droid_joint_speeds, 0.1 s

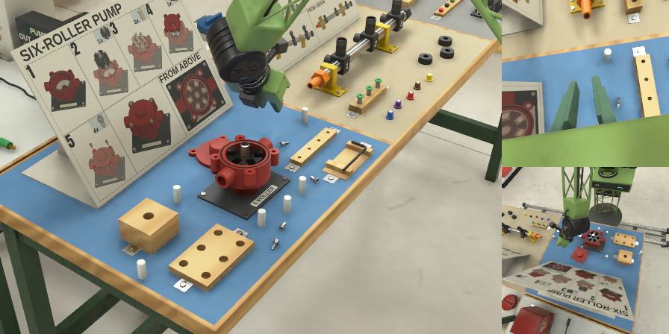R joints -1 41 107 -59 45 -48, 847 -134 51, 8 -61 -79, -99 -12 0, 23. Torso joints 586. Camera 178 902 795, 46 -66 -59, -82 -58 1

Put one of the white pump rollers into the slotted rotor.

[0.03, -0.10, 0.10, -0.17, -0.14, -0.11, 0.78, 0.001]
